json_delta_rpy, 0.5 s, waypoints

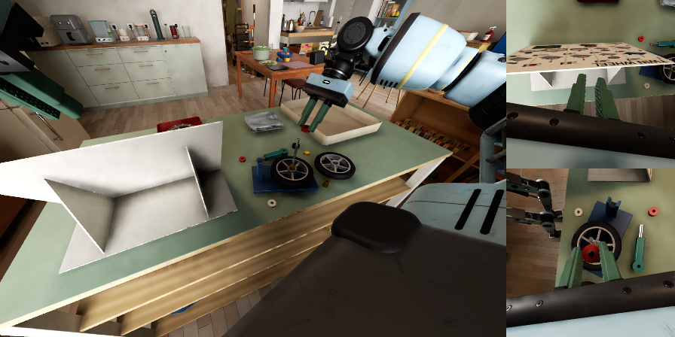R 454 -418 199, -3 54 -84, 100 6 0, 24. L 506 24 343, 46 -25 -85, -48 -87 0, 15. Base. Camera 202 -49 429, 59 -43 -68, -59 -81 0

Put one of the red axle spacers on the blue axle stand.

{"right": {"position": {"x": -0.5, "y": 24.0, "z": -22.2}, "rotation": {"roll": 0.0, "pitch": 0.0, "yaw": 0.1}, "grip": 0.00}, "left": {"position": {"x": 0.0, "y": 0.1, "z": 0.0}}}
